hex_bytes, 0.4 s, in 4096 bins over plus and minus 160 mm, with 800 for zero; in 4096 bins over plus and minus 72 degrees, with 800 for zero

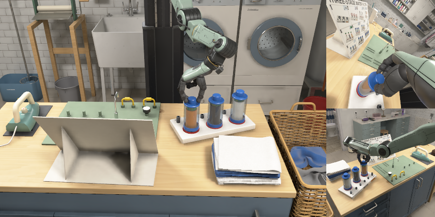R 111 677 1225, 0 100 -1, -97 0 24, 32, tips 17 29 149, 31 81 151, 7 80 149, -14 52 67. Camera 1725, -1 51 86, 100 2 0

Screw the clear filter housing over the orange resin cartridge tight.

8018037FE7FC80072BAD78037D78028018288017FE82E803800800800
